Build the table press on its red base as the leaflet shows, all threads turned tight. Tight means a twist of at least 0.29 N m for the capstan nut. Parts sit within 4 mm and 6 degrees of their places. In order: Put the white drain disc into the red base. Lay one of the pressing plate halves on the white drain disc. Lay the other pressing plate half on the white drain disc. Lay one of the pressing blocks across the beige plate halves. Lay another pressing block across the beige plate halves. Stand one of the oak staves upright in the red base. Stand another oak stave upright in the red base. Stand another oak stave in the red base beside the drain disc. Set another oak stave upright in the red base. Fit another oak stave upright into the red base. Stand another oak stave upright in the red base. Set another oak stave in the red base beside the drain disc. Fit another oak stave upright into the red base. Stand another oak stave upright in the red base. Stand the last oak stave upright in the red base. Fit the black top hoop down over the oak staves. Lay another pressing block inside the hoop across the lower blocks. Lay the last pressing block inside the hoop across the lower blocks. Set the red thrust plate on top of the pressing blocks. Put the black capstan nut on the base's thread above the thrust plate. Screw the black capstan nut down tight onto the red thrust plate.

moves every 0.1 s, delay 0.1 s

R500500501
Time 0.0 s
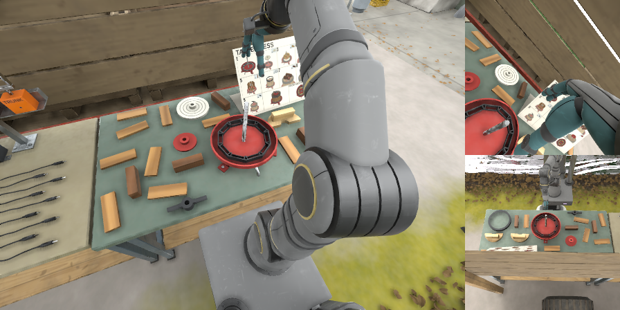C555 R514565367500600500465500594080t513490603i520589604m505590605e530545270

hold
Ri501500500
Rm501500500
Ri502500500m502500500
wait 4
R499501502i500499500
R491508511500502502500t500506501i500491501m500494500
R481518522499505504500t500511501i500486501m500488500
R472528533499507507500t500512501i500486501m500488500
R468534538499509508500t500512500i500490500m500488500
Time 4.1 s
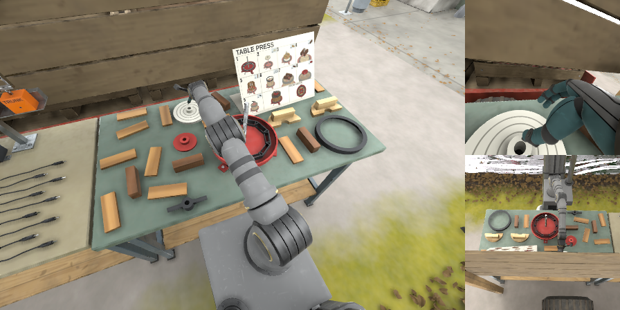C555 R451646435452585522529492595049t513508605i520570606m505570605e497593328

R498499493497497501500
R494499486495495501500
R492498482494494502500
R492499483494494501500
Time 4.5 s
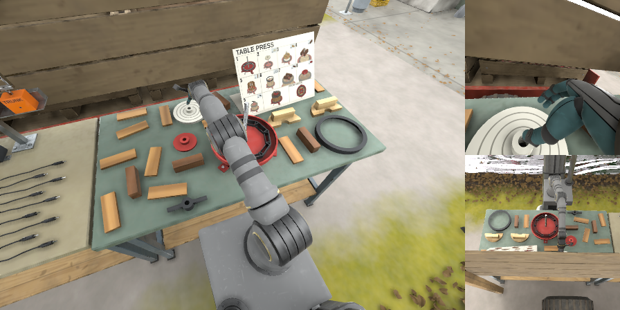C556 R450646432451585517526495597049t513508605i520570606m505570605e498591328

R495499489496496501500
hold
R501500499
hold
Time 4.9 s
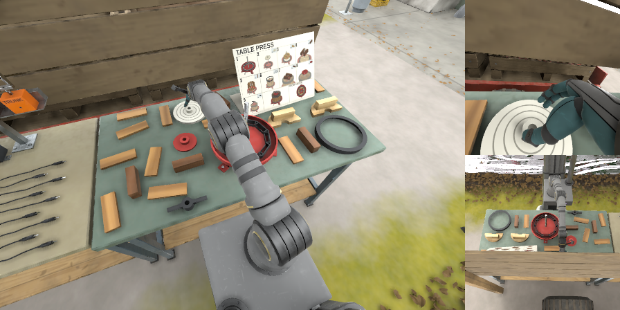C555 R448646428449585511521500598049t513508605i520570606m505570605e499588327

hold
R501508500
R501517501
R501524501
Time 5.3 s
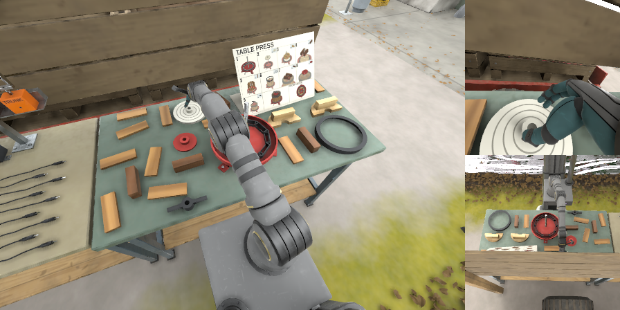C555 R448648428449585511521500598049t513508605i520570606m505570605e499588327

R500524501500499500500
R500520500
R500514500
R500508499
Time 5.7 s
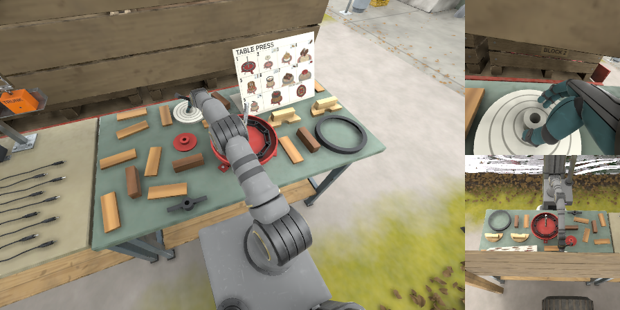C556 R448656428449585511521500598049t513508605i520570606m505570605e499592329

hold
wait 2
Rt500503500i500498500m500497500
Rt500505500i500496500m500495500
Ri500496500
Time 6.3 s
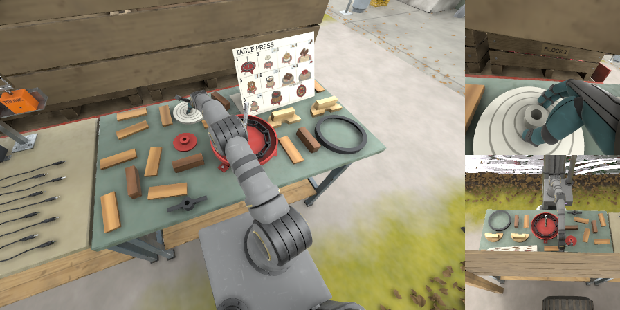C555 R448657428449585511521500598047t513509605i520569606m505569605e498593329

Rt500504500i500495500m500495500
Rt500504500i500495500m500495500
Rt500504500i500495500m500495500
Rt500504500i500494500m500495500
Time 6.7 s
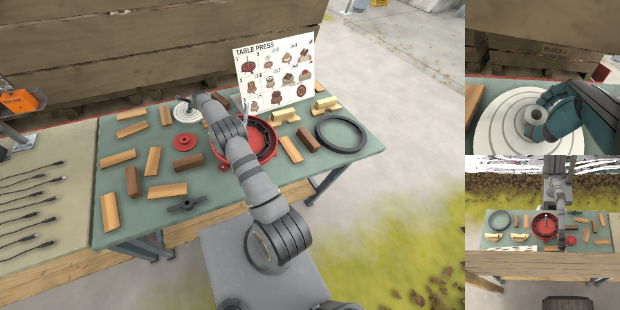C555 R448657428449585511521500598036t513514605i520564606m505563605e498593329

Rt500504500i500494500m500495500
Rt499500500i500494500m500495500
R501500500t500501500i500498500m500499500
Rt500510498i500496499m500497499
